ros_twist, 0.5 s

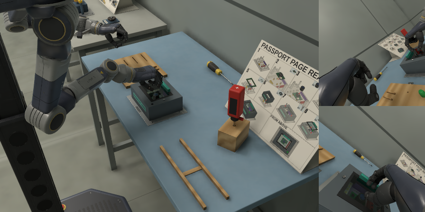R 425 3 92, 42 2 -91, 91 4 42, 13, tips 16 32 125, 24 60 125, 6 60 125, -10 40 66, -22 39 60. L 421 312 152, 47 -47 -74, -53 52 -67, 7, tips 18 -31 106, 18 -63 108, 6 -43 74, -10 -41 66, -21 -39 60. Base. Camera -27 -1079 845, 32 74 -59, 90 -43 -6

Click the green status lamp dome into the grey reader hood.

right_twist: {linear: {x: 0.000, y: -0.001, z: 0.048}, angular: {x: 0.00, y: 0.00, z: 0.00}}
right_gripper: {position: 0.013}
right_thumb: {thumb_x: -0.003, thumb_y: 0.017, thumb_z: -0.005}
right_index: {index_x: 0.000, index_y: 0.000, index_z: 0.000}
right_middle: {middle_x: 0.000, middle_y: 0.000, middle_z: 0.000}
right_ring: {ring_x: 0.000, ring_y: 0.000, ring_z: 0.000}
right_little: {little_x: 0.000, little_y: 0.000, little_z: 0.000}
left_twist: {linear: {x: 0.001, y: 0.000, z: 0.000}, angular: {x: 0.00, y: 0.00, z: 0.00}}
left_gripper: {position: 0.007}
left_thumb: {thumb_x: 0.000, thumb_y: 0.000, thumb_z: 0.000}
left_index: {index_x: 0.000, index_y: 0.000, index_z: 0.000}
left_middle: {middle_x: 0.000, middle_y: 0.000, middle_z: 0.000}
left_ring: {ring_x: 0.000, ring_y: 0.000, ring_z: 0.000}
left_little: {little_x: 0.000, little_y: 0.000, little_z: 0.000}
cmd_vel: {linear: {x: 0.000, y: 0.000}, angular: {z: 0.000}}
